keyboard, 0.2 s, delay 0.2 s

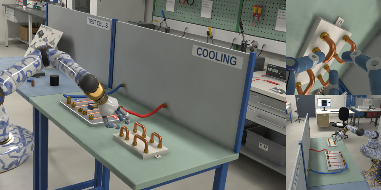R -44 587 1498, 54 75 39, 60 -66 44, 34, tips 0 -25 146, 21 13 147, -21 13 147. Base. Camera 679, 2 29 96, 100 -8 0

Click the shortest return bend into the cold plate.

> d4 f5 w3 x14 thumb 0 2 0 index -2 -1 -1 middle 2 -1 -1
